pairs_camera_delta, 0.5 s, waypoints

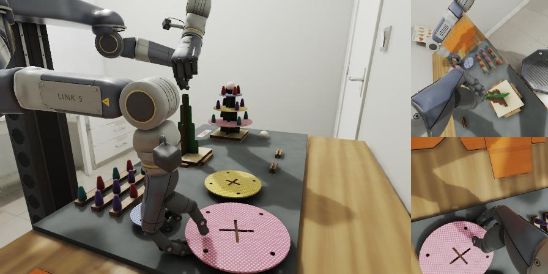R -19 168 424, 65 65 40, -70 71 -1, 20, tips 15 30 124, 24 65 125, 6 64 125, -10 40 66, -21 39 59. L -63 -158 760, 7 89 45, 38 -44 82, 0, tips 15 -43 124, 24 -51 125, 5 -51 125, -10 -42 60, -22 -40 55. Base. Camera 326, 0 -95 -30

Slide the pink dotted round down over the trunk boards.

R: position x=-7 y=-6 z=-4 rotation rx=+6.5 ry=+6.2 rz=-19.4 grip=-20 thumb thumb_x=+4 thumb_y=+38 thumb_z=-17 index index_x=-3 index_y=-21 index_z=-8 middle middle_x=-1 middle_y=-21 middle_z=-9 ring ring_x=+0 ring_y=+0 ring_z=-6 little little_x=+1 little_y=+0 little_z=-4 | L: position x=-1 y=+0 z=+0 rotation rx=+0.0 ry=+0.0 rz=+0.0 thumb thumb_x=+1 thumb_y=-3 thumb_z=-1 index index_x=+0 index_y=+2 index_z=-1 middle middle_x=+0 middle_y=+2 middle_z=+0 ring ring_x=+0 ring_y=+0 ring_z=-1 little little_x=+0 little_y=+0 little_z=+0 | base forward=+0 left=+0 turn_left=+0.0
